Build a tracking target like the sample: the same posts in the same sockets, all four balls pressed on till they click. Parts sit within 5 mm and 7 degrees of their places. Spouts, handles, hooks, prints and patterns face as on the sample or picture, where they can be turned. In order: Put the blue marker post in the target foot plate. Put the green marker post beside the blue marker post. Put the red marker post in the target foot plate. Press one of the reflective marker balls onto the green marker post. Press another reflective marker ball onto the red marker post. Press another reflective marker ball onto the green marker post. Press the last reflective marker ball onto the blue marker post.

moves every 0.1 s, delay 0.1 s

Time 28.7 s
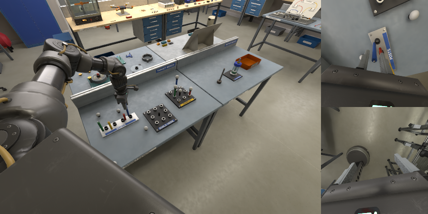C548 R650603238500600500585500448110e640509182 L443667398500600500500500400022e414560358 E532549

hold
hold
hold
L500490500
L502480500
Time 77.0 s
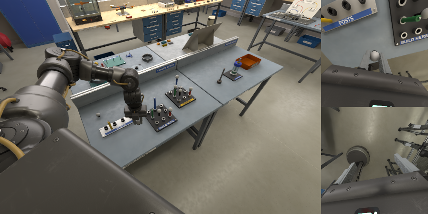C548 R650603238500600500585500448110e640509182 L469661365500600500600500506025e416565358 E532549

L528484543
L527486541
L522491535
L517496528
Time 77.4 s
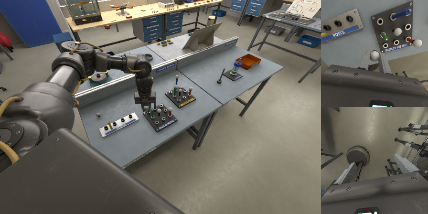C548 R650603238500600500585500448110e640509182 L480654382500600500600500506025e429562362 E532549

L510502517
L506505509
hold
L500502501
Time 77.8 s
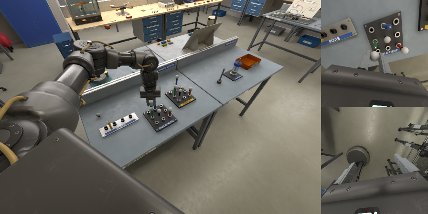C548 R650603238500600500585500448110e640509182 L485654390500600500600500506025e437562363 E532549

hold
hold
hold
L500509500
L500518501
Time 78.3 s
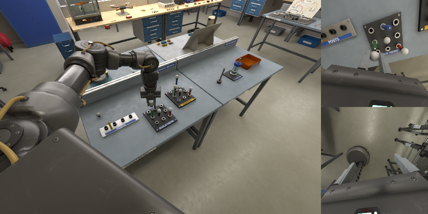C548 R650603238500600500585500448110e640509182 L485655391500600500600500506025e438562363 E532549

L500521501
L500517501
L500514500
L500511499
